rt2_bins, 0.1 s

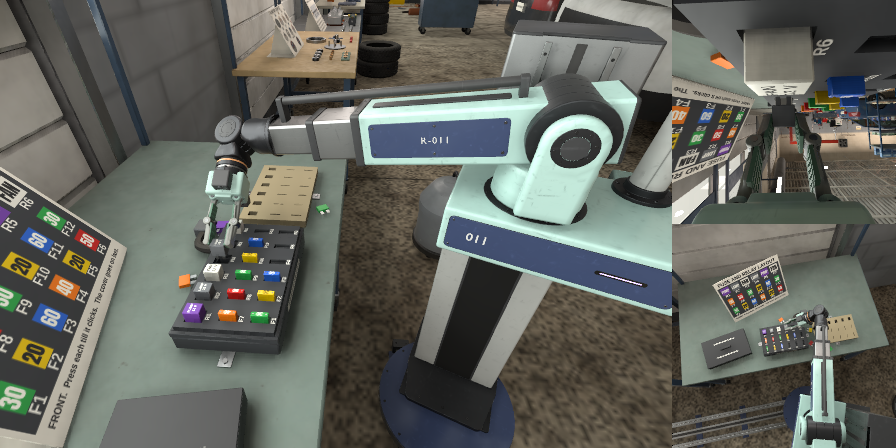R 294 -512 105, 78 32 -54, -38 92 0, 27. Base. Camera 646 -88 537, -71 -35 -62, -44 90 0

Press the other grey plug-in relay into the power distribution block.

0 128 128 126 128 128 128 205 128 128 128
